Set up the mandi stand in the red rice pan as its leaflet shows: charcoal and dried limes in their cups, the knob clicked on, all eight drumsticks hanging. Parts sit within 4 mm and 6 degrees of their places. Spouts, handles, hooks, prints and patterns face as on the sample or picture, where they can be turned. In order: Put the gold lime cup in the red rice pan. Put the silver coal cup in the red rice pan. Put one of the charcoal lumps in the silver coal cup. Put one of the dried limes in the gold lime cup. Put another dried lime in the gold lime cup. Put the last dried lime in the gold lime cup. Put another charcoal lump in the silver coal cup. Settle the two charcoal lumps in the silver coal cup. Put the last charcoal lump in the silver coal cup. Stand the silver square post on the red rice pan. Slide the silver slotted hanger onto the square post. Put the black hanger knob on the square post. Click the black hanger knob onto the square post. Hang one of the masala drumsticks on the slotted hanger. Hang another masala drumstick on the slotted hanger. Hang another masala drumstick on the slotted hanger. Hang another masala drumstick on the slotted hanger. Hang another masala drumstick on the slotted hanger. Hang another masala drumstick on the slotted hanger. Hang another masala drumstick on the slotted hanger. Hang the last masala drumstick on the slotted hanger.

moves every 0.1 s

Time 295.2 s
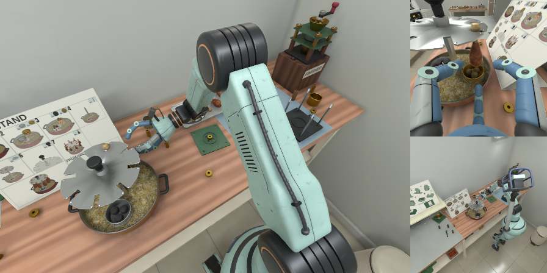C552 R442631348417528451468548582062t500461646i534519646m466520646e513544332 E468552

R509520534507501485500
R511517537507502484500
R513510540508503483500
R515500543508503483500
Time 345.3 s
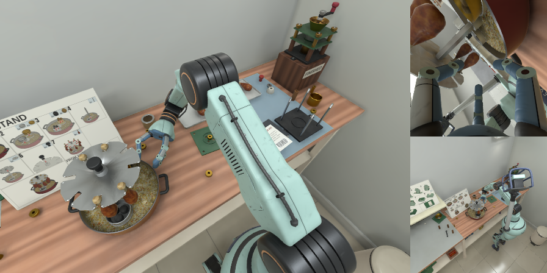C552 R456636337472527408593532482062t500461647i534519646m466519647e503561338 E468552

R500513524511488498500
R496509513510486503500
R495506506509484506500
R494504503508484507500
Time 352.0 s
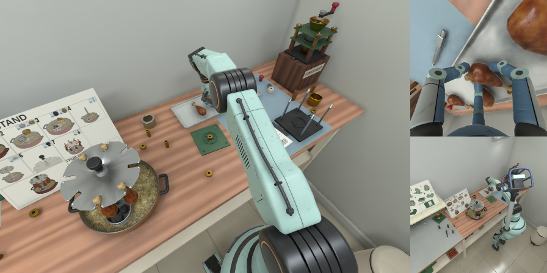C552 R519657432535594503440520577040t500473647i526515647m477513647e518575349 E468552

Rt500513495i486492494m512493494
Rt500511496m512493495
R499498500m512492495
R498494499
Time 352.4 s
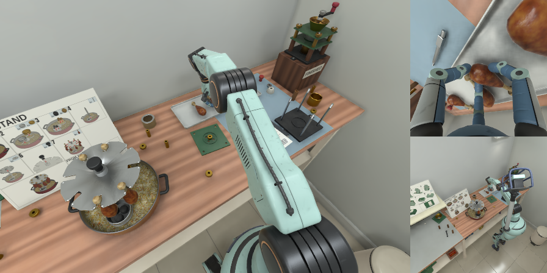C552 R518657432535594503440520577036t500476646i525515646m478513646e518575349 E468552

R493488497501501500500i487491494m513492494
R487482495502502501500t500511496
R477477490504503501500i486491494
R468475486505504501500t500512496i485491494m514491494
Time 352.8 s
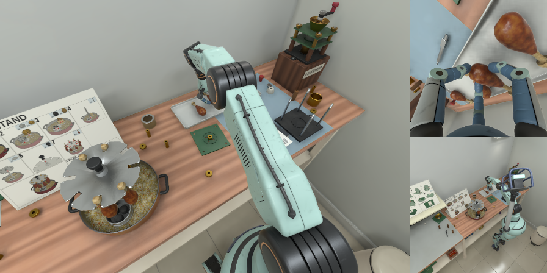C552 R512650430534594505442516580036t500476646i524514646m478513646e516568346 E468552

R462474483506505502500t500513495i483490493m516490493
R459475481507505502500t500514494m516490492
R458475479508505502500
R458475479507505502500
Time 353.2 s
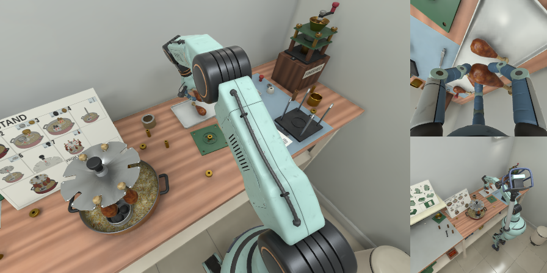C552 R495639422532594513448506585035t500476646i524514646m478513646e509556338 E468552

R457474478507505502500
R459476478507505502500
R459475477508504503500
R460475476508504503500
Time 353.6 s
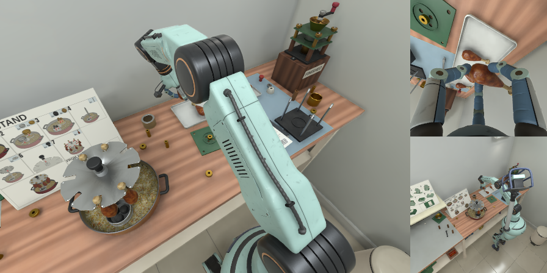C552 R476628413530593522454494588035t500477646i524514646m479513646e502547328 E468552

R460476475507504503500
R460476473507503502500
R461477472508503503500
R462479470508503503500
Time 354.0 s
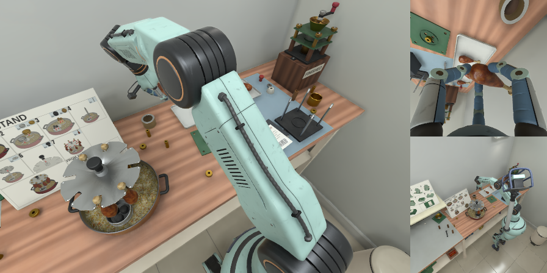C552 R458617401528591532459481589035t500477646i524514646m479513646e497540318 E468552

R462481469507503503500
R462484467507503503500
R462486466508503503500
R462488464508502503500
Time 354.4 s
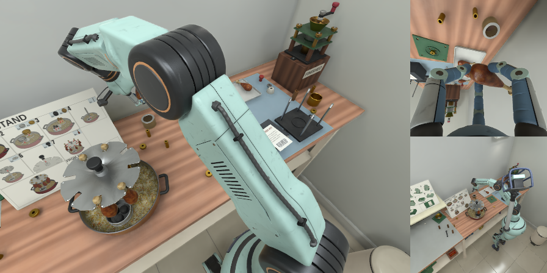C552 R441610387526587541464469588035t500477646i524514646m479513646e491536308 E468552

R462491463508502503500
R463493463508503503500
R464495463508503503500
R464497462508503503500
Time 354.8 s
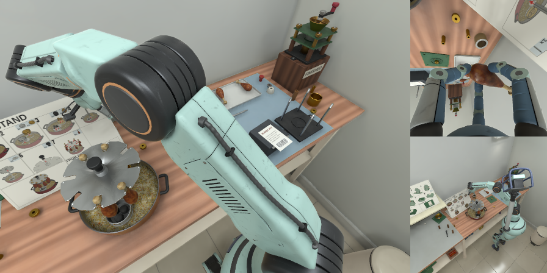C552 R427606373524583550469458585035t500477646i524514646m479513646e484536299 E468552

R464498461509503504500i483489492
R464500460509503504500
R466501460509503503500
R467503460509503503500
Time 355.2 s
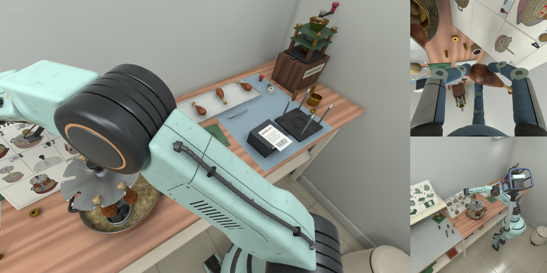C552 R408606354522576561476444579035t500476646i524514646m479513646e475541290 E468552

R466504459510504504500
R468506459510504504500
R470509458511504504500
R472510457512504504500
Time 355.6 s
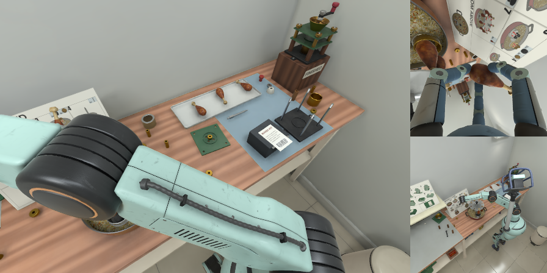C552 R394608336522567571485431570035t500476646i524514646m479513646e464552279 E468552

R475514456513504504500
R479518455514505505500
R486522456515506505500
R494525460515506505500
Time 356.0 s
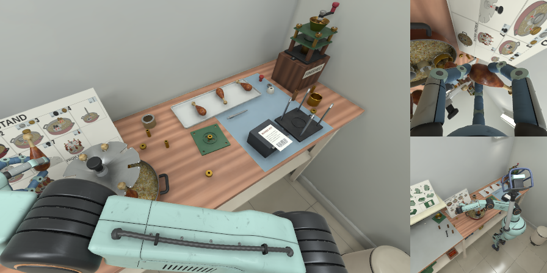C552 R385615316524552582495417555035t500476646i524514646m479513646e455569265 E468552

R503527466515505505500
R510527472514505504500
R514526479513505504500
R516523486511504503500
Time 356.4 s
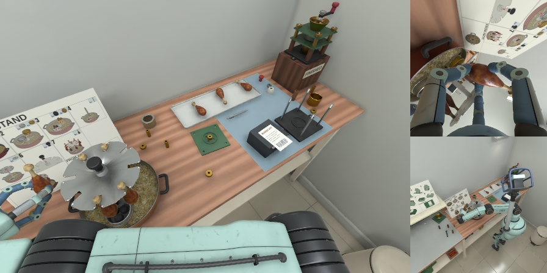C552 R388626304528536589505407536035t500476646i524514646m479513646e453579256 E468552

R517519491508503502500
R516515496505503502500
R512510499503502501500
R508506501
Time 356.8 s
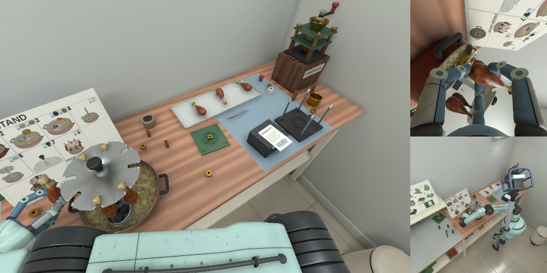C552 R394633301530528591509404526035t500476646i524514646m479513646e453579255 E468552

hold
hold
hold
hold
hold
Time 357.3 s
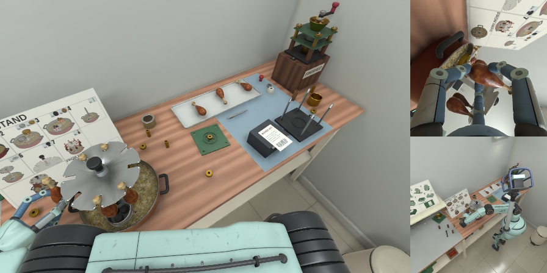C552 R395634301531528591509404526035t500476646i524514646m479513646e453578255 E468552

R505499502
R511498504
R514498505
R514498505
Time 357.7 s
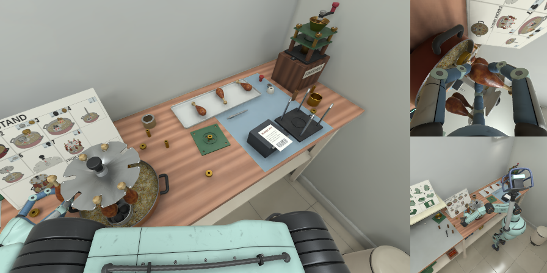C552 R399633303530528591509404526035t500476646i524514646m479513646e454573256 E468552

R514499504
R514500504
R513501504
R510502504500501500500
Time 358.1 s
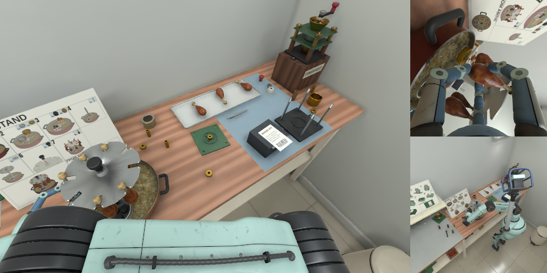C552 R405633305530528591508404526035t500476646i524514646m479513646e456566258 E468552

R507502504
R505503504
R503503501
R502504498
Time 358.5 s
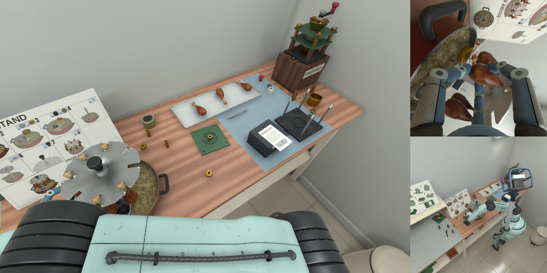C552 R407634306531528591509404526035t500476646i524514646m479513646e457565259 E468552

hold
hold
hold
Rt500507498i491494497m508494497
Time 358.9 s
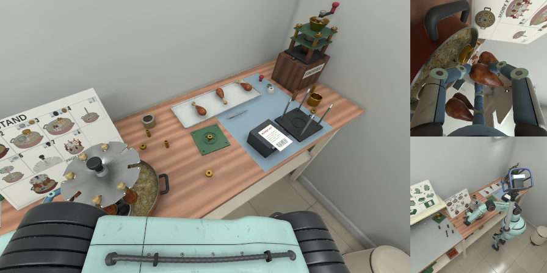C552 R408635305531528591509404526035t500476646i524514646m479513646e457565259 E468552

Rt500499500i499500500m501500500
Rt500498500i502501500m498501500
Rt500497500i503502500m497502500
Rt500492500i506504500m494504500
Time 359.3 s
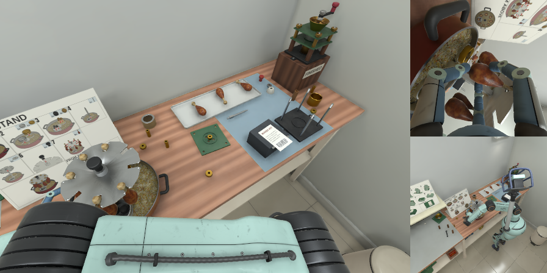C552 R408635305531528591509404526042t500473647i527515646m476514646e457565259 E468552

Rt500491500i507504500m493504500
Rt500494500i503502500m495503500
Ri499500500m498501500
Ri498499500
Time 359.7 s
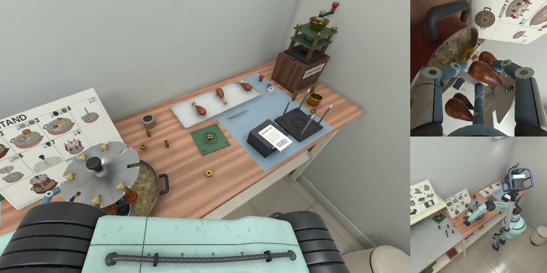C552 R408635305531528591509404526054t500465647i531518646m470517646e457565259 E468552

hold
hold
hold
hold
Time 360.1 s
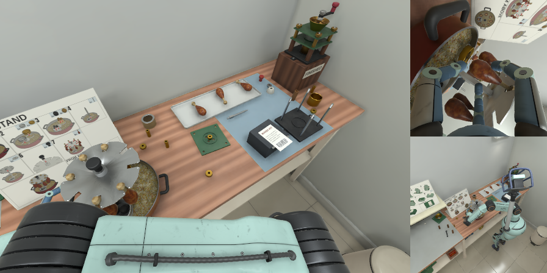C552 R408635305531528591509404526054t500465647i530518646m470517646e457565259 E468552

hold
hold
hold
hold
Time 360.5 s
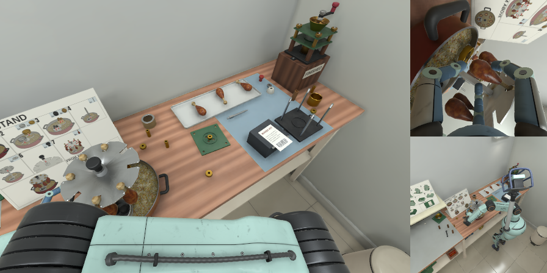C552 R408635305531528591509404526054t500465647i530518646m470517646e457565259 E468552

hold
hold
R498497494t500496500i504502500m496502500
R495493487
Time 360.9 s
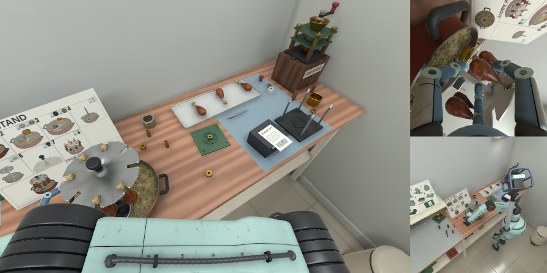C552 R407634303531528591509404526057t500463647i531518646m469518647e457566258 E468552

R493487479
R491483474
R487486472499500502500
R482493472498500503500
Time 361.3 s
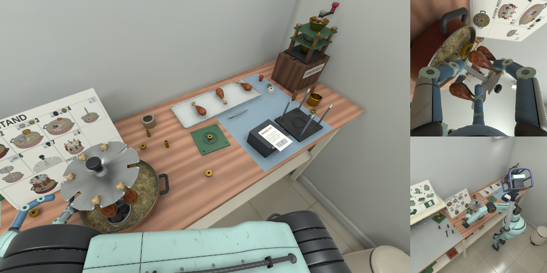C552 R402628292531530590511404528062t500461647i534520646m466519647e457566252 E468552

R475496471494499505500
R471494475491499507500
R481479495491500507500
R494464517491501507500
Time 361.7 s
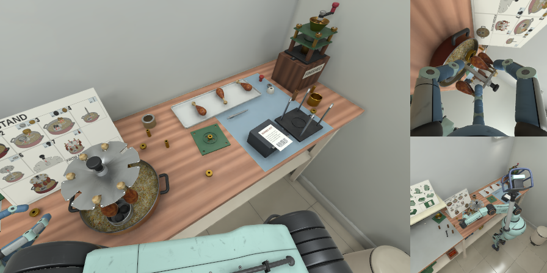C551 R393624285527541587518409537062t500461647i534520646m466519647e456570249 E468552

R505459531492502505500
R511460536494501504500
R513465536495501503500
R515467537495502502500
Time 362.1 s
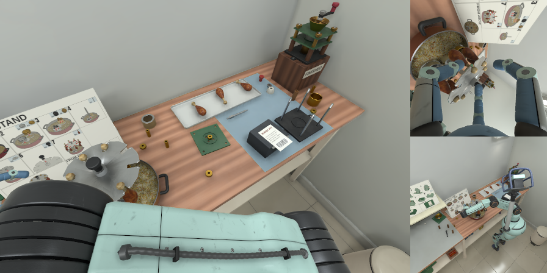C552 R397606302526553581526415547062t500461647i534520646m466519647e463551259 E468552

R517471539495502502500
R519474541495502503500
R521477543495502503500
R522480544495501503500
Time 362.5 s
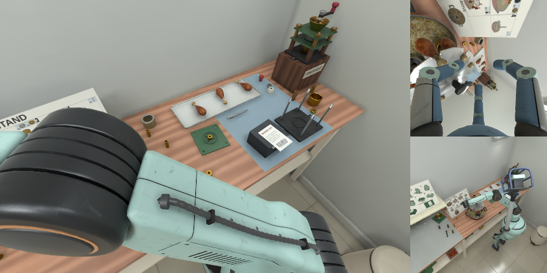C552 R406595320526560576530420552062t500461647i534520646m466519647e473538269 E468552

R523486544495501503500
R524491544495502503500
R526496545494502503500
R527501545494502503500
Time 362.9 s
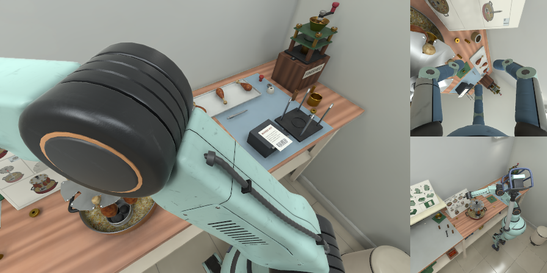C552 R418592340524567570535427558062t500461647i534520646m466519647e484529279 E468552

R527506544495502503500
R527510543495502504500
R528513543494503504500
R527515541494502504500
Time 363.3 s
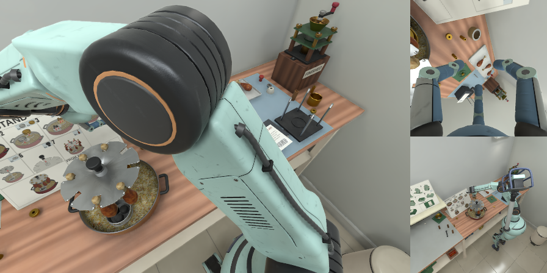C552 R430597359523574563541434563062t500461647i534520646m466519647e492525288 E468552

R527517539495502503500
R528519539495502504500
R529521539495502504500
R529522539495502504500
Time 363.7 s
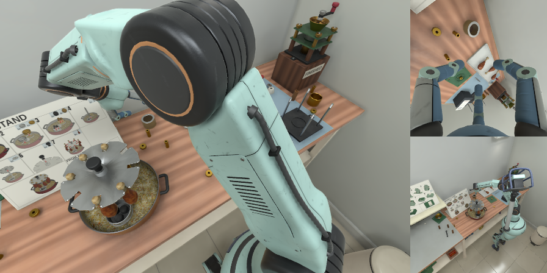C552 R443606376520580557547441566062t500461647i534520646m466519647e498524296 E468552

R529523538495502504500
R529523537496502504500
R529522536496501504500
R530523536496501504500
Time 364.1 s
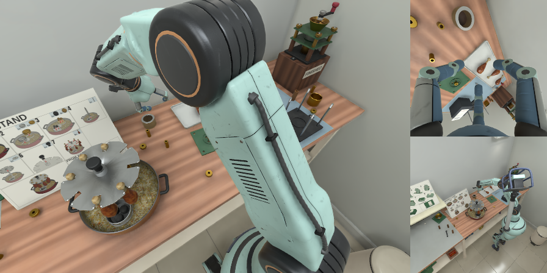C552 R456616392517585550552449569062t500461647i534520646m466519647e502526305 E468552

R531523536496502505500
R532523536496502505500
R532522535496501505500
R533521535496501504500
